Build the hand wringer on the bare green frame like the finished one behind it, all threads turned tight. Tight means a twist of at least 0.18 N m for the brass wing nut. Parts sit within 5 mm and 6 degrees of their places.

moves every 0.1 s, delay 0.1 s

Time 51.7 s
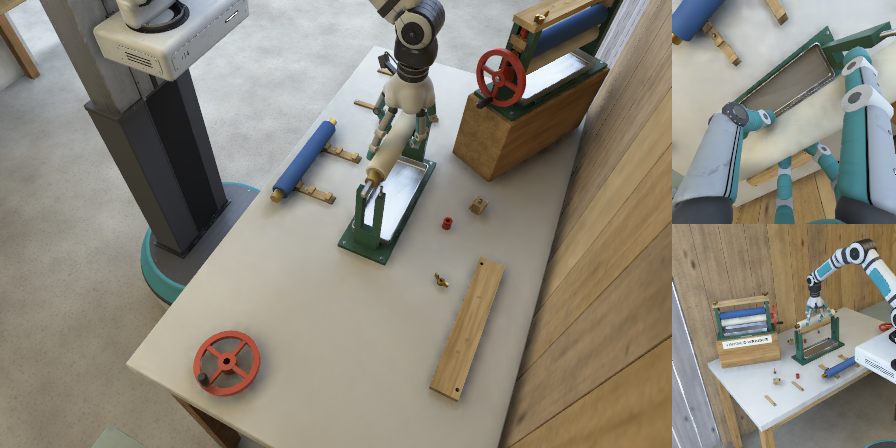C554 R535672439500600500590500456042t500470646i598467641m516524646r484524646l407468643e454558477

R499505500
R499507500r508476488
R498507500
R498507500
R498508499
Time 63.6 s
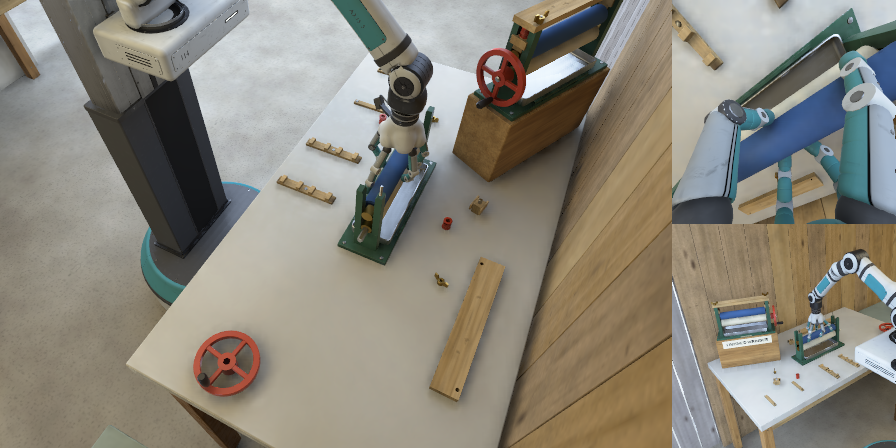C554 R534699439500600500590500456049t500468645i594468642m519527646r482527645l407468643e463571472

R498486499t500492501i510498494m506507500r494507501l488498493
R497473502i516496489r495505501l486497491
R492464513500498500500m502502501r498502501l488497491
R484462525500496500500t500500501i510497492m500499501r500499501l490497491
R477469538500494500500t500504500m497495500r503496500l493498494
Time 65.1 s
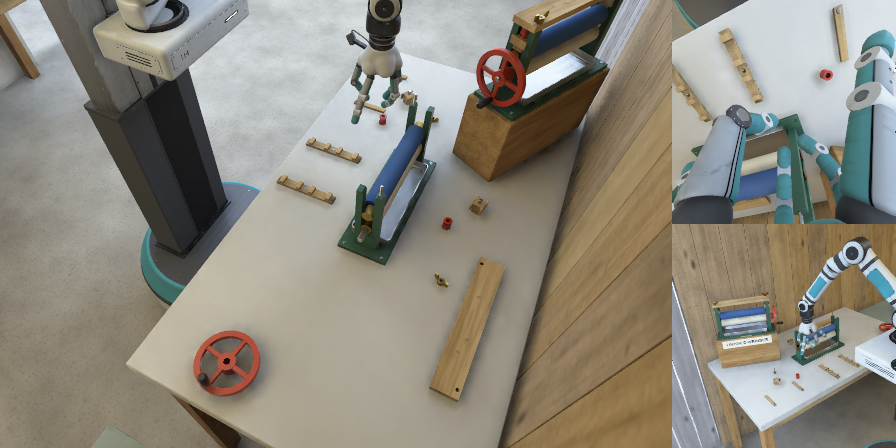C554 R526694493500600499599500484025t500481643i610464632m512517644r487517643l389464630e459557500

R514545528501493499500t500492504i503499497m504505503r497505503l498499499
R511537523501494499500r498503502
R508528517500495499500
R504514509500497499500
R500504503
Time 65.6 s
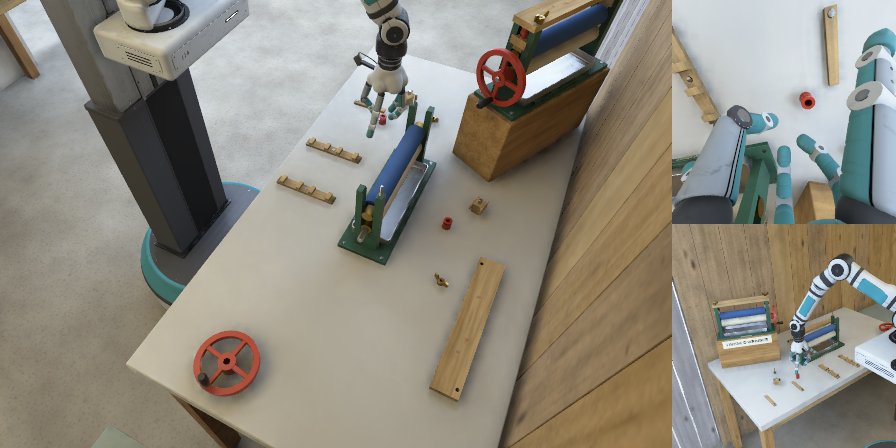C554 R532714506500600500600500495035t500475646i611464631m515520646r485521646l388464630e470571505

hold
hold
R500504508
R500510517
R500517522
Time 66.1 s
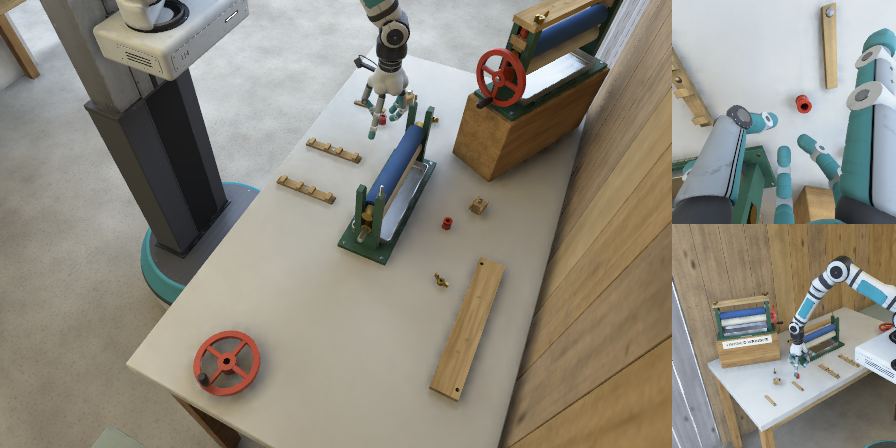C554 R532716508500600500600500496035t500474646i611464631m515521646r485521646l389464631e471573507

R500521520
R499521513
R499517505
R499509500
R499502499
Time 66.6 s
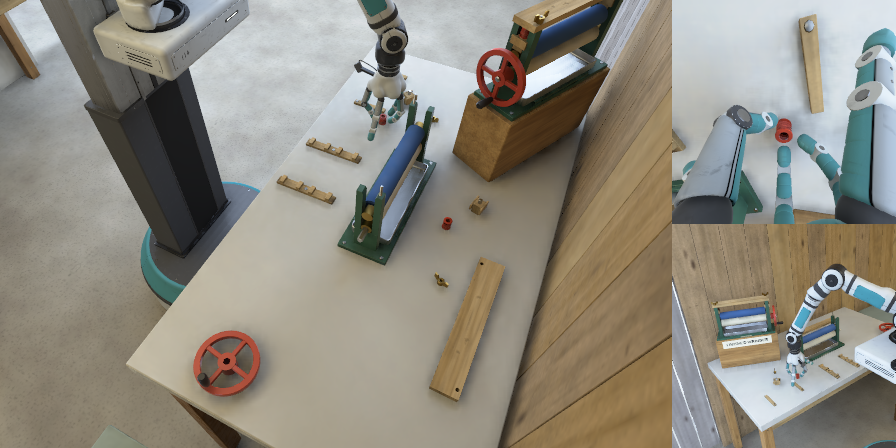C554 R533726515500600500600500496035t500474646i611464631m515521646r485521646l389464631e475580511

hold
Rt500501500m500499500r501499500
R499499500t500505500m498497500r502496500
hold
Rt500505500m497497500r503496500
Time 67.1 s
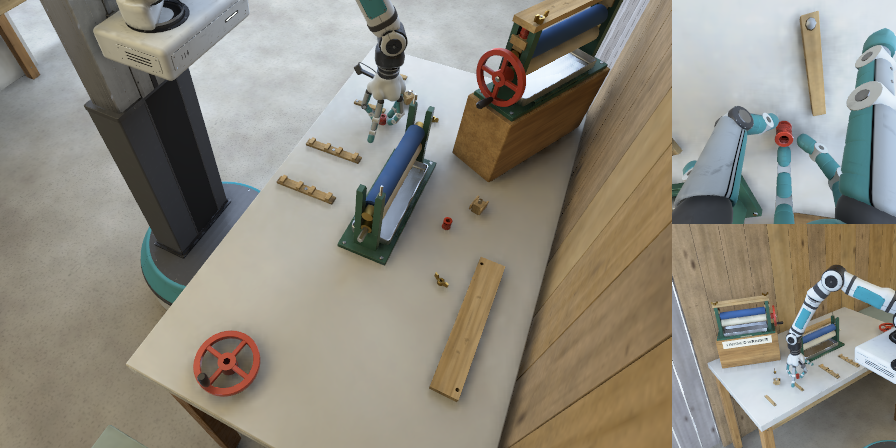C554 R533726515500600500600500496030t500478646i611464631m514519646r486518646l389464631e474580511

Rt500505500m497497500r503496500
Rt500504500m497497500
Rt500505500m498496500r503496500
Rt500505500m498496500r503496500
Rt500501500m497496500r503496500
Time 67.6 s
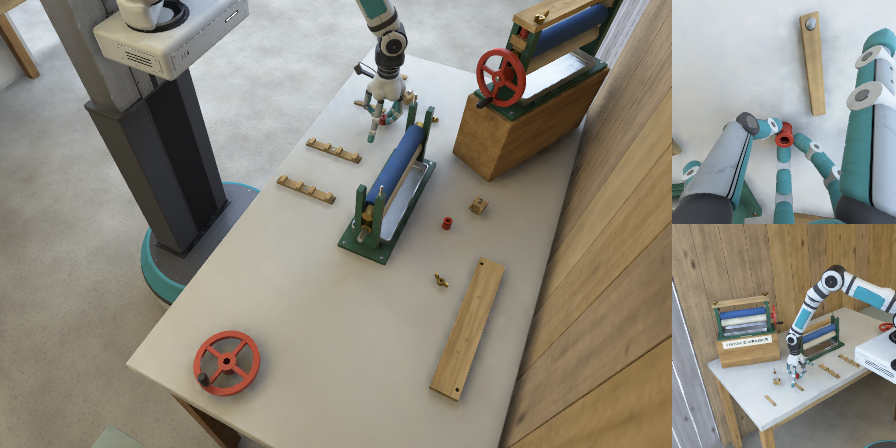C554 R533726515500600500600500496019t500484647i611464631m511515647r489514647l389464631e474580511

Rt500503498i501500499m498498498r502498498
Rt500507495i499500501m496495496r504495496l501500501
Rt500512493i496502504m495493494r505493494l504502504
Ri494502505l507503506
Ri493503506m495493496l508503506
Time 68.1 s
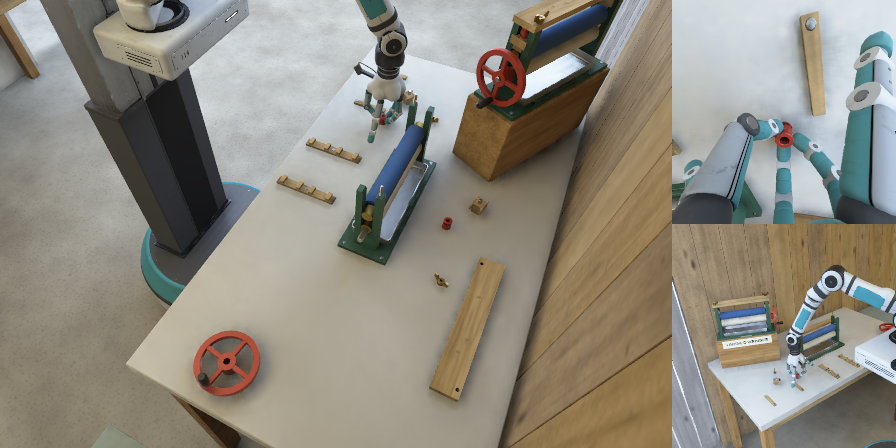C554 R533726515500600500600500496017t500485646i608465634m510514646r490513646l392465634e475580511

Rt500510495i493502505r506494496l507502505
Ri494502504l506502504
Rl507502504
Ri495502503l507502504
Ri494502504l507502504
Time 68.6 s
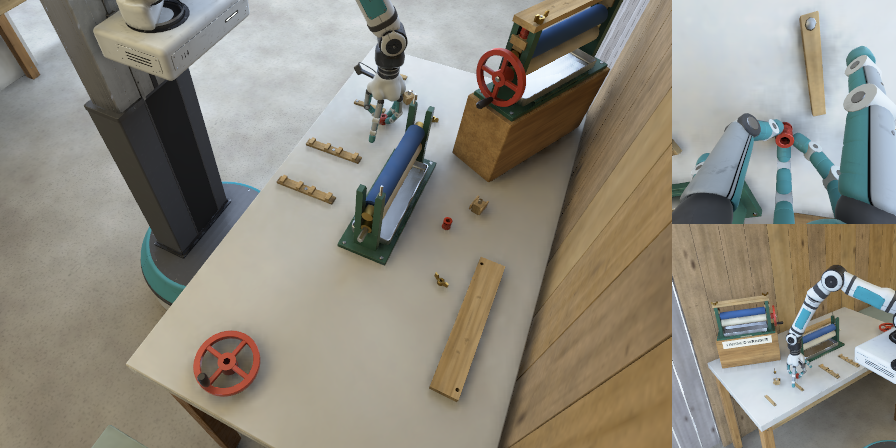C554 R533726515500600500600500496017t500485646i599468640m510515646r490513646l403469641e474580511

Ri494502504l507502504
R499500500
hold
hold
hold
R499490500
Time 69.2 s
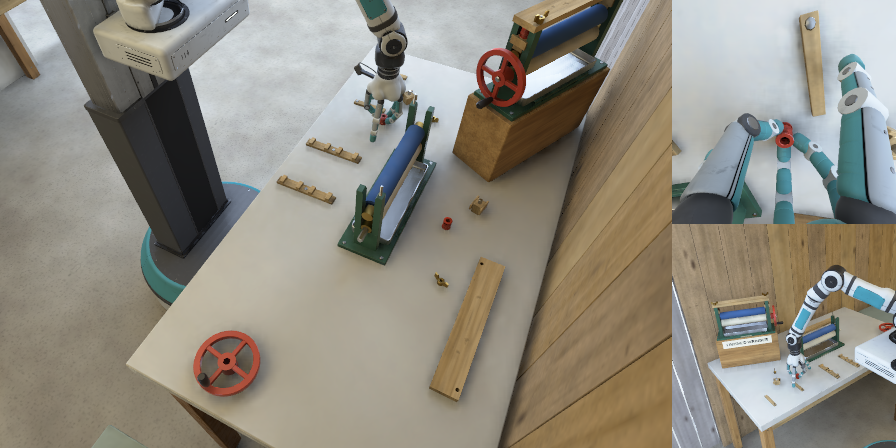C554 R533726515500600500600500496017t500485646i593470644m510515646r490513646l409471645e475580511

R502481503
R510476512500497500500
R518478521500493500500
R526479529500491500500
R529481533500490500500
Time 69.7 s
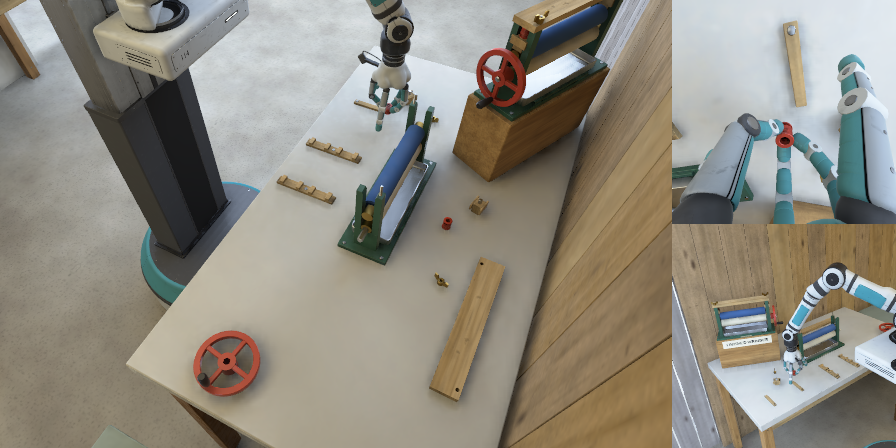C554 R539717522500600500600500502017t500485646i593470644m510515646r490513646l409471645e473577515

R529483532500490500500
R526487529500491500500
R519494522501493500500
R512502514501496500500
R505503507500498499500
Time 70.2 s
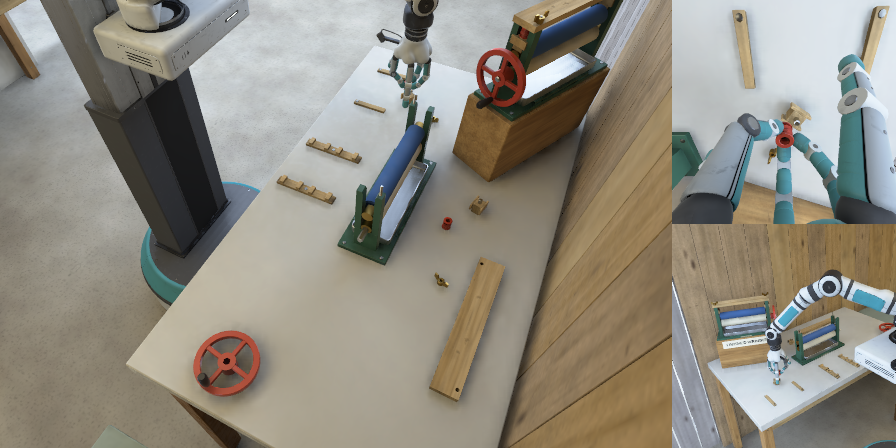C554 R552712537499600500598501518017t500485646i593470644m510515646r490513646l409471645e475585521

hold
hold
hold
R506499496501507500500
R515499493501516500500
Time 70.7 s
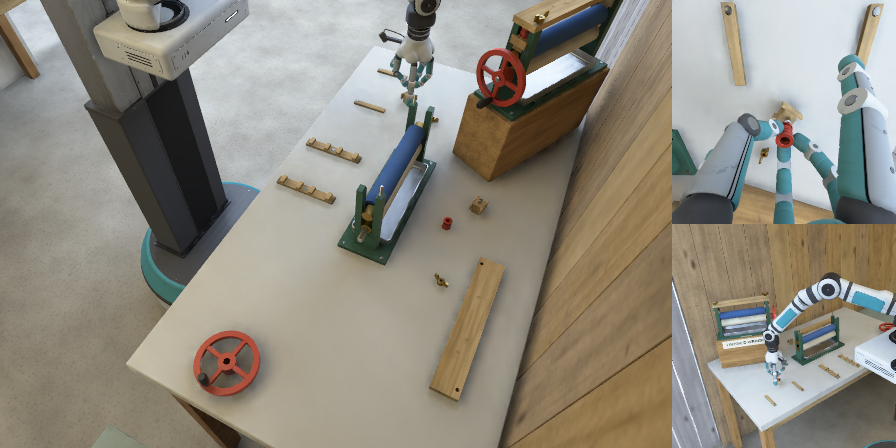C554 R553712538500600500598500518017t500485646i593470644m510515646r490513646l409471645e476586521

R525499490500524500500
R532498488500528500500
R535498487500528499500t500509495i501500499m495492495l502501500
R535497487500526499500
R526496491500524499500
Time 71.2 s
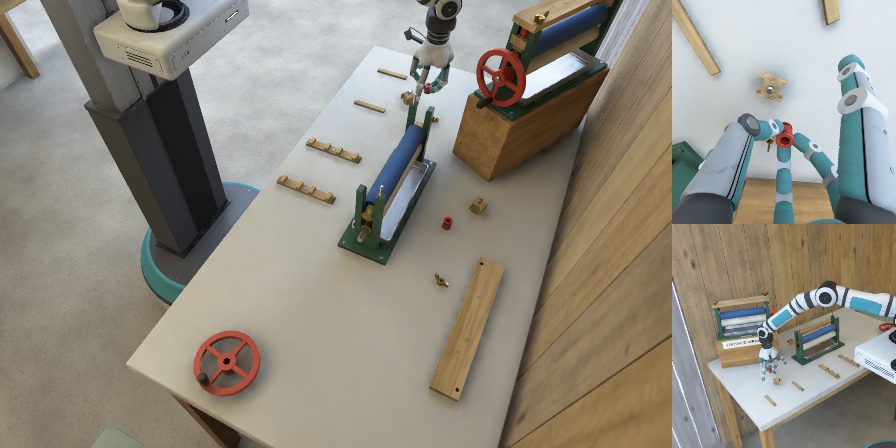C554 R569712533500600500596500473017t500485646i593470644m510514646r490513646l411471645e481602518

R510493499500521499500i498500501
R491491507500521499500
R473493512500524499500
R462496514500527500500
R461497514500528500500
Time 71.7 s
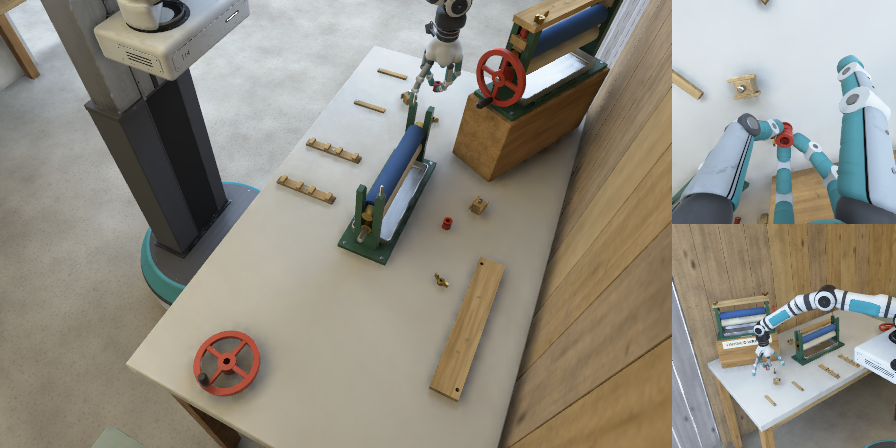C554 R567710534501600500576499435017t500485646i592470644m510514646r490513646l412472645e479594520

R466500512500527500500
R474505508500521500500
R483508505500512500500
R491506502500505501500
hold
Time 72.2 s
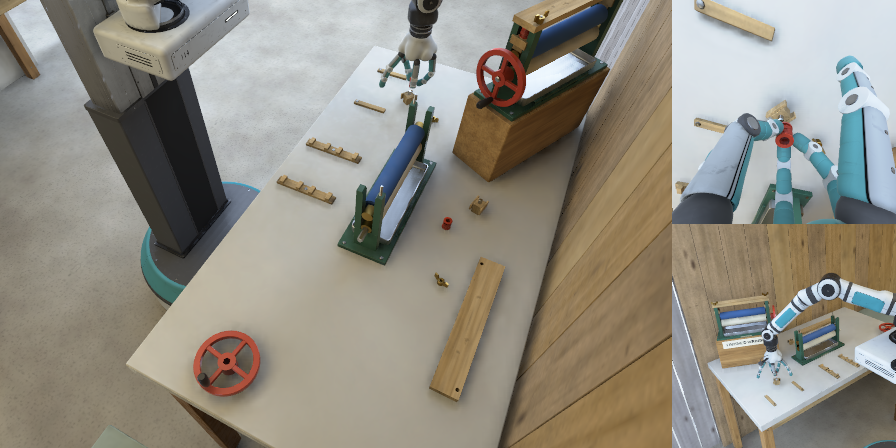C554 R554712539501600500547499412017t500485646i592470644m510514646r490513646l412471645e475586522

hold
hold
R499500500
R499503499
R498506499
R499506499501500499500
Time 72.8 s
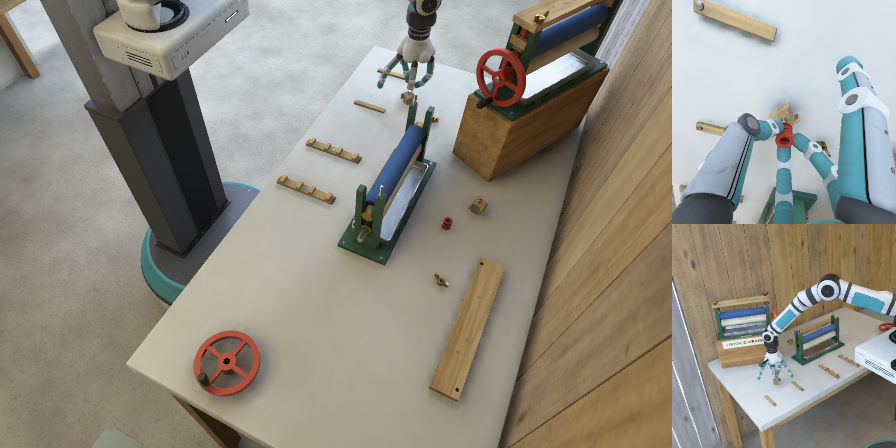C554 R553714539500600500547500412017t500485646i592470644m510514646r490513646l412472645e476587522

R499506500
R498507500
R498508500
R499507499
R499503499
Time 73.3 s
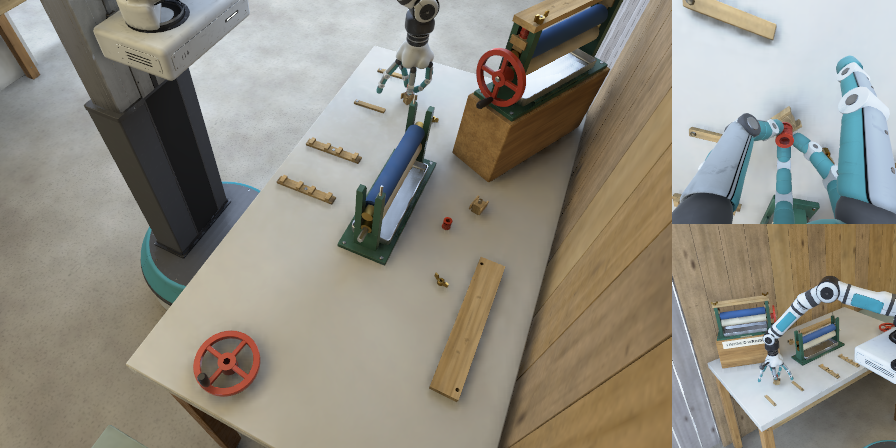C554 R553719540501600500547500412017t500485646i592470644m510514646r490513646l412472645e477590522

R499500500
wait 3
Rt500507497m496494497r504495497
R499498499t500502499m499498499r502498499
Rt500499500m500501500r500501500
Rm500501500
R499499499m500501500r499501500
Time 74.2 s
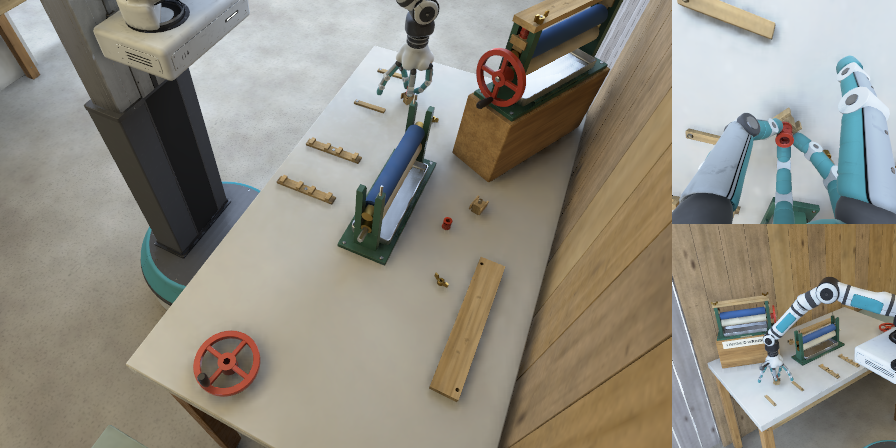C554 R554719539501600500547500412020t500483646i592470644m511516646r489514646l412471645e477590522

Rt500499500m501501500r499501500
R499499498t500496500i504499498m502503500r498503500l496499498
R499499498t500491500i510497494m505506500r496506500l490497495
R500499498500500501500t500489500i515495490m506508500r494508500l483494490
R500499498t500488500i514495490m507509500r493509500
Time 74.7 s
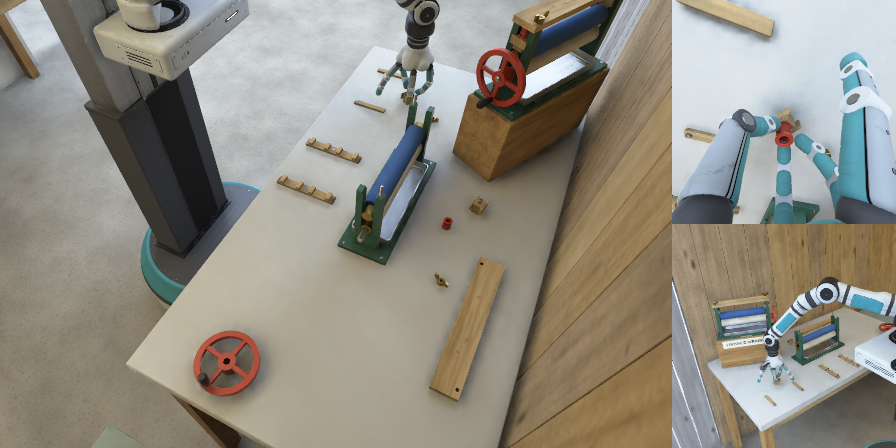C554 R554719539500600500547500412033t500476646i600468640m514521646r486519646l403469641e477590522

R499505499i510497492l489496493
R498510499i507498494m503503500l492497494
R499513500i505499495l493498494
R500512500
R498508500r500501500l497499497
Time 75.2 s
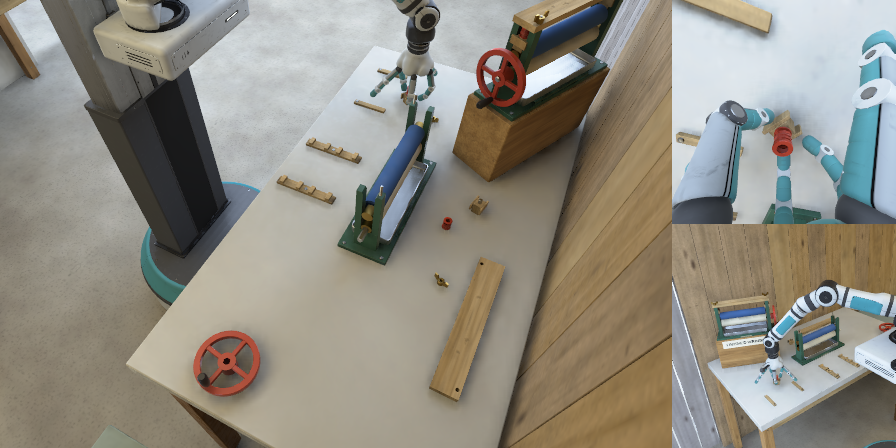C554 R554725539499600500547501412049t500468646i611464630m519526646r481526646l389464631e479595522

hold
hold
Rt500501500m499500500r501499500
R499499499t500504500m498497500r502496500
hold
Rt500504500m498497500r503496500
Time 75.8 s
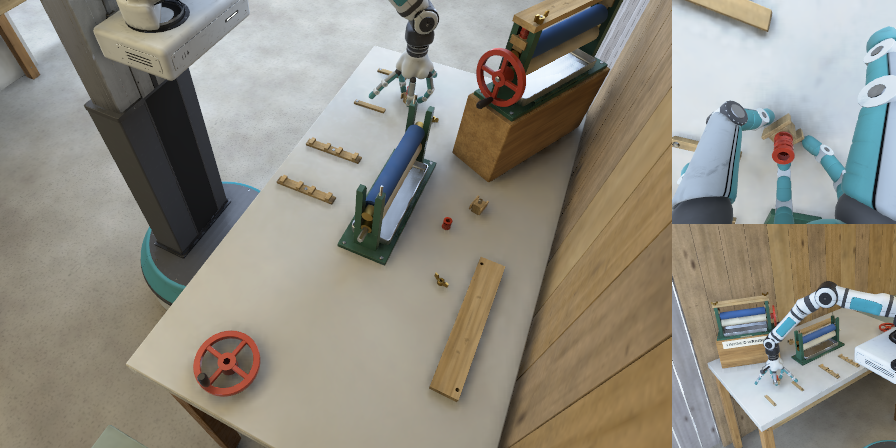C554 R554725539500600500547500412045t500470646i612464629m518525646r482525646l388464629e479595522

Rt500504500m498497500r503496500
Rt500504500m498497500
Rt500504500m498497500r503496500
Rt500504500m497497500r503496500
Rt500499500m497497500r501500500
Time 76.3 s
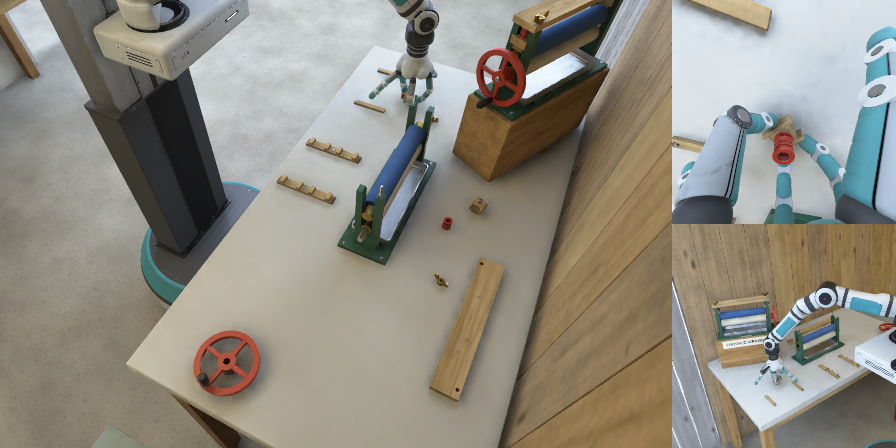C554 R554725539500600500547500412035t500475647i612464629m515521646r485520647l388464629e479595522

Rm497496501
Rt500506497m498497498r503495497
Rt500518492i498500502m494490494r509487493l503501503
Rt500526485i496501504m490484488r513481488l505502505
Rt500526484i494502505m489482488r513480487l506502505
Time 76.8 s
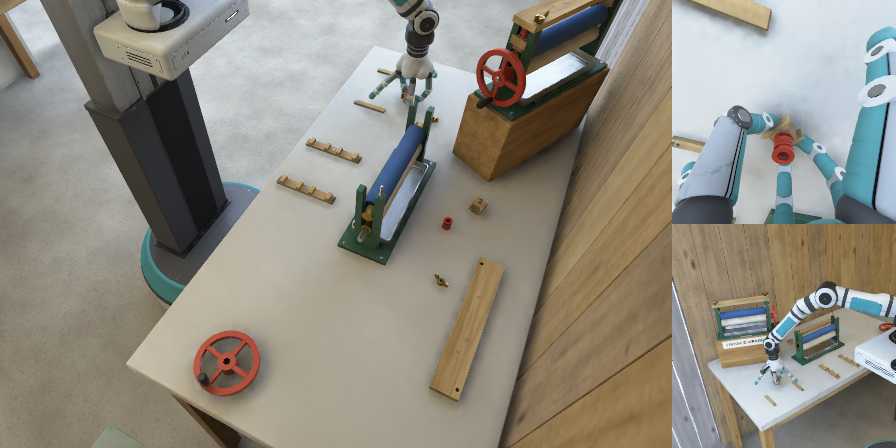C554 R554725538500600500547500412030t500476646i612464630m513519646r488519646l389464630e479595522

Ri494502505l506502505
Rt500525485i494502505r510480488l506502505
Ri494502505m491482489l506502505
Ri494502504r509479488l506502504
Ri494502504l506502504
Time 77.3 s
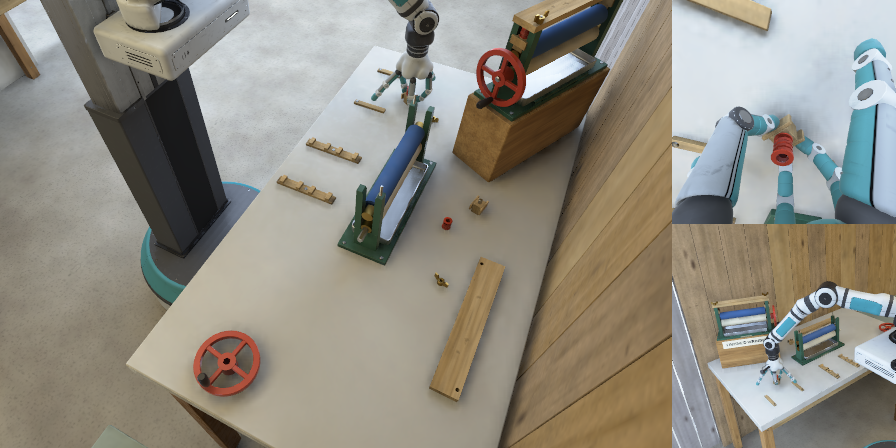C554 R554725539500600500547500412028t500477646i603466637m512519645r489519646l397467638e479595522

R499496500i494502504l505502503
R499487499i493502504l506502504
R499474497
R498460493501504499500i494502503m492482489r508479488l505501502
R498449488501508499500i494502503m492481489l502500501
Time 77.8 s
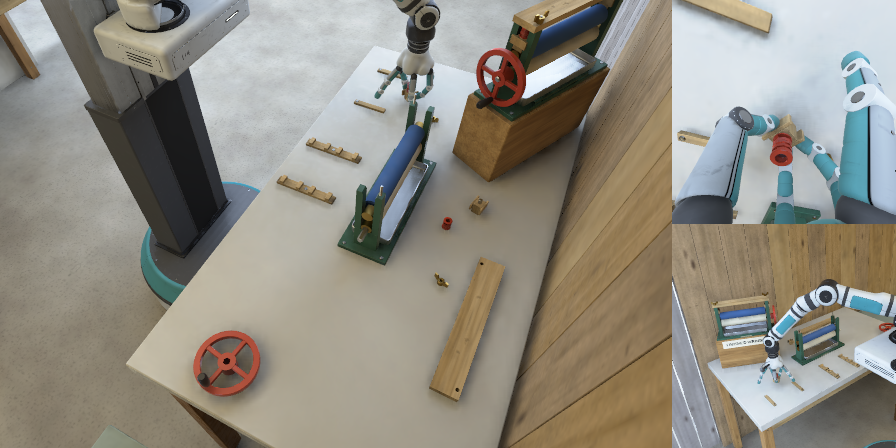C554 R554718538500600501547500412028t500477646i594469643m512519645r489519646l406469643e476588521

R498443484502510499500
R497442483502511500500m493481489r508478487l503501501
R497441482502511500500l502501501
R497441483502511500500
R498441482502511500500r507478487l502501501
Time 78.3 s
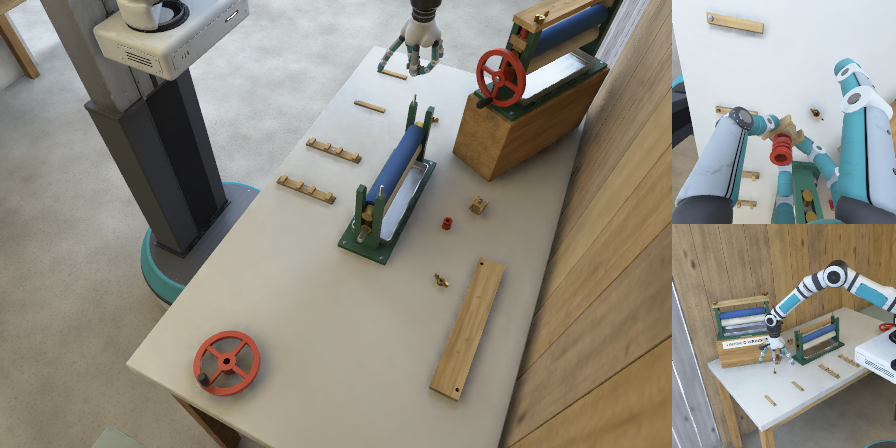C554 R553689530502600504529503404028t500477646i589471645m512518645r489518646l409470645e467567514

R497442483502510500500
R498441483503510500500
R497442482503511500500
R497444476502512500500
R496449469502512500500m494481489r506477487
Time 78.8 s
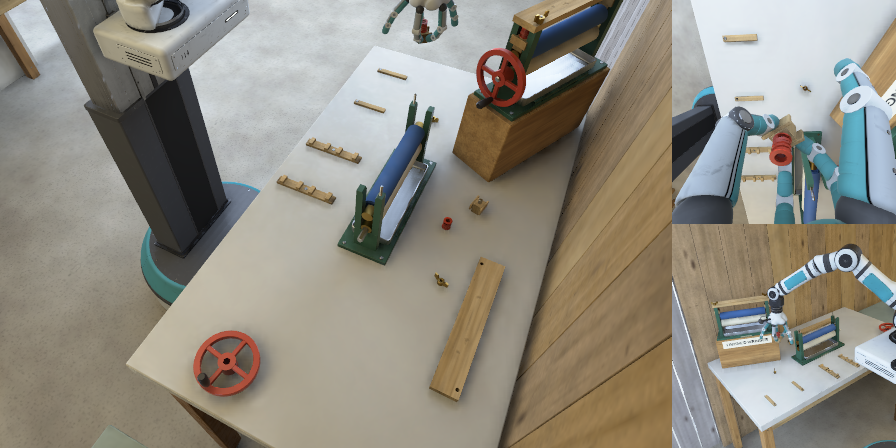C554 R553658520504600508509508401028t500477646i589471645m512518645r489518646l411471645e456554508

R496460458503513500500
R495472449504513500500
R495485443503512500500
R494494441503511501500m495481490
R494502440503512501500
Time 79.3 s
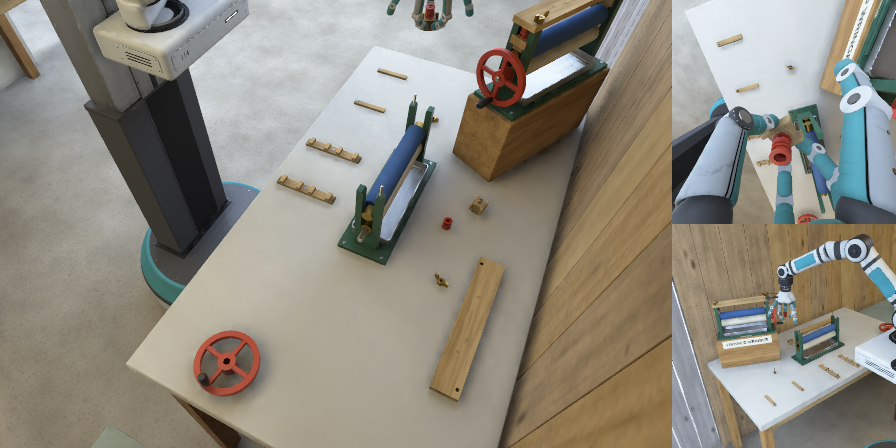C554 R551643495506599513487513402028t500477646i589471645m512518645r488518646l411471645e450549497

R494510442503512501500
R494526453503513500500
R495540466503513500500
R497550482503512501500m496481490r506477488
R499551494502510501500
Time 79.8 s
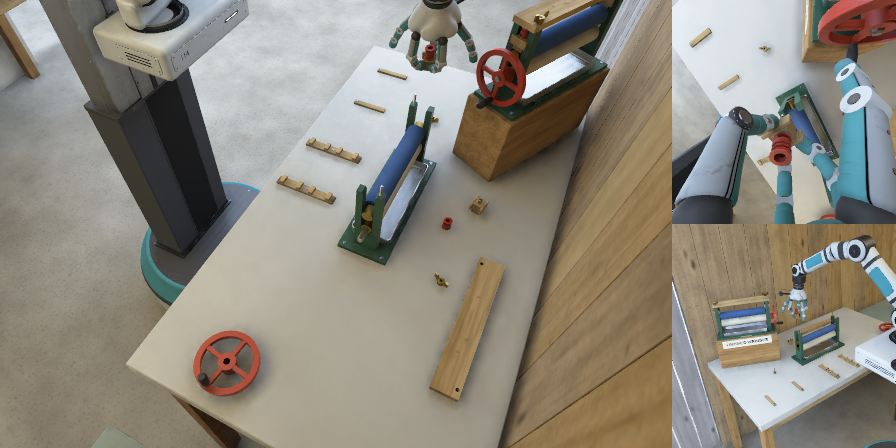C554 R549656471508598517464519409028t500477646i589471645m512518645r488518646l411471645e455555486

R499543500501507500500
R498531500
R498515500
R498504499m497481491r505477488
R498498500500500500500
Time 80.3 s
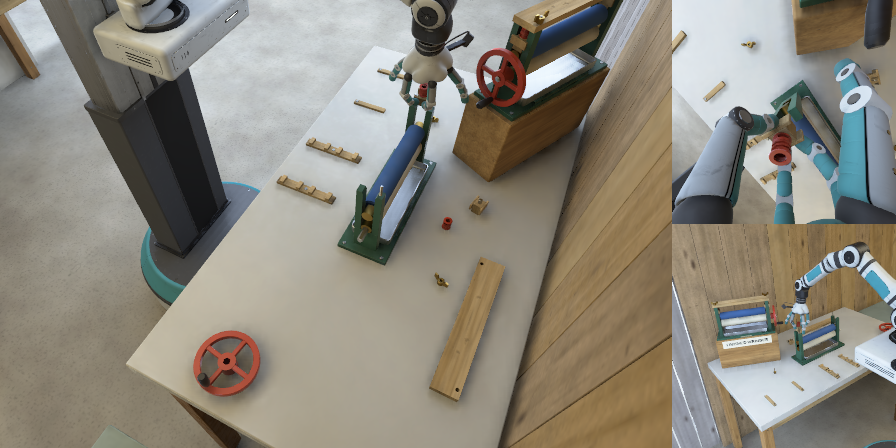C554 R549673471509598518457520412028t500477646i589471645m512518645r488518646l411471645e459560485

hold
R499500500
R499505500501500500500
R499511500502500500500
R499512499
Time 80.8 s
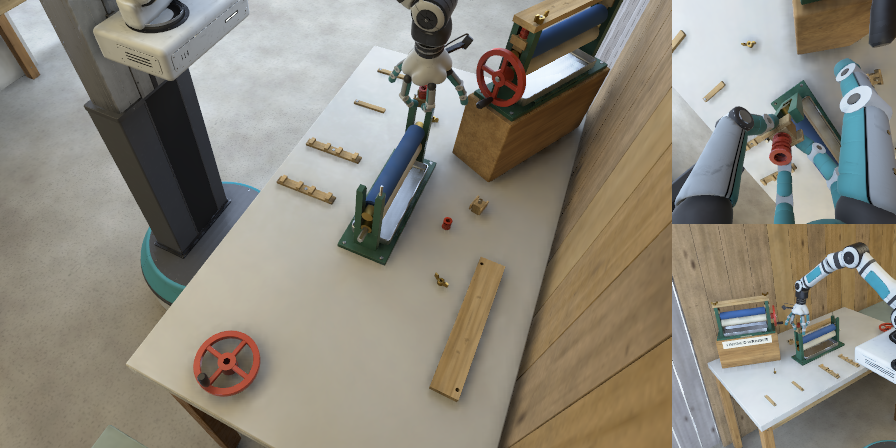C554 R549676471509598520457521412028t500477646i589471645m512518645r488518646l411471645e460562484

R499510500m498481491r504477488
R500505502
R501501504499500500500
R501501504494500502500
R501503503490500504500
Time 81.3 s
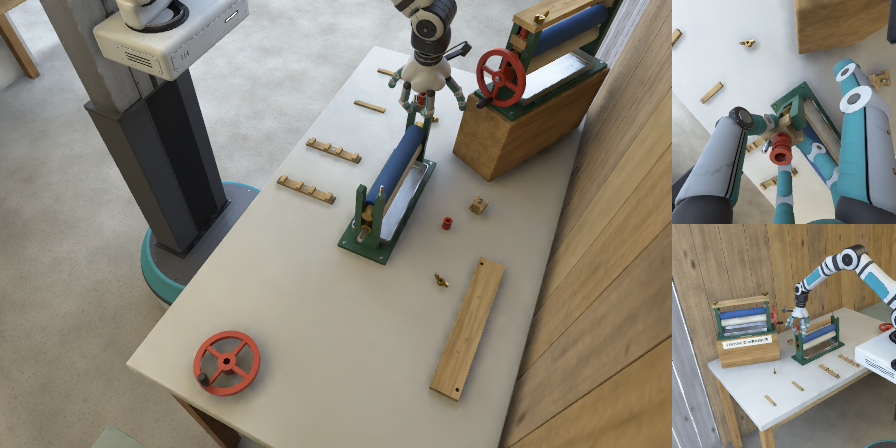C554 R550679472507598517457518412028t500477646i589471645m513518645r488518646l411471645e462563485

R501508503491500504500
R500514503494500503500
R500519502m499481491r503476488
R500519502
R500516501499500500500
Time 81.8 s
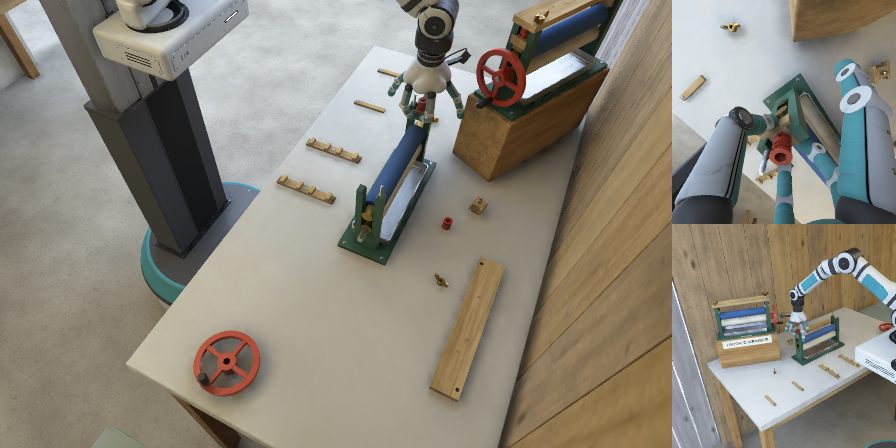C554 R550686472502600507456507411028t500477646i589471645m513518645r488518646l411471645e466568488

R500510501498500500500
R500505502
hold
hold
Rt500520489m496488494r505483491
R500499501t500507497m500495498r501494498
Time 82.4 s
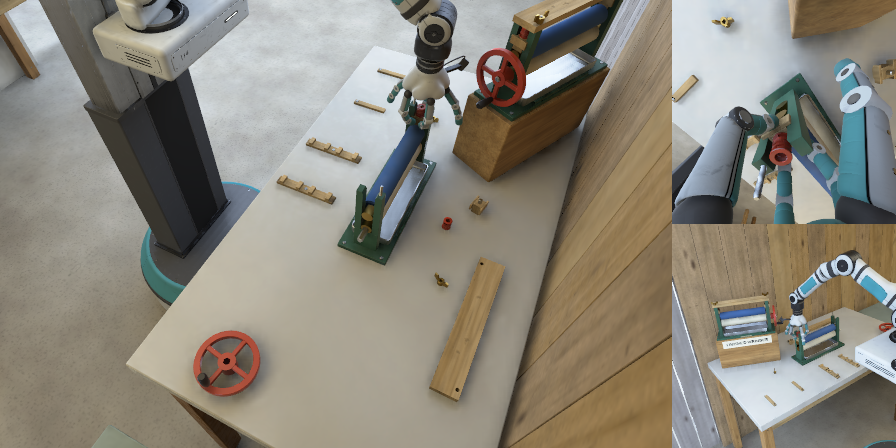C554 R550689472502600505456505410028t500477646i589471645m512518645r488518646l411471645e467569488

Rt500499500m501500500r499500500
Rm501500500
R499499501t500499500r499500500
R499497501t500499500m501499500
R499488500t500497500m503501500r498501500
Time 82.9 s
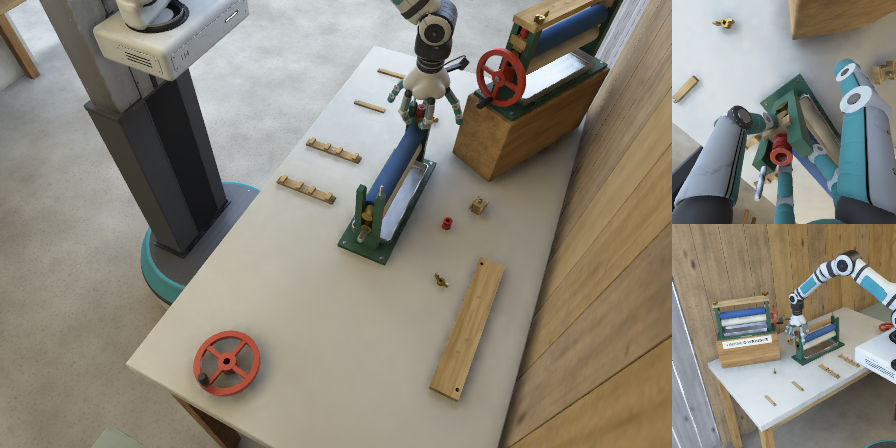C554 R550689473502600505456505410034t500475646i589471645m513521646r487521647l411471645e467569488

R498477500t500494500i508497496m506504500r494504499l492497496
R498465500i513496492m507504500r493504499l487496492
R498457500t500499500i523493484m503501501r498500500l477493484
R498454499500500501500t500507498i517495488m497495499r504494499l483495488
R498456499t500501500i512496491m499500500r500501500l488496490
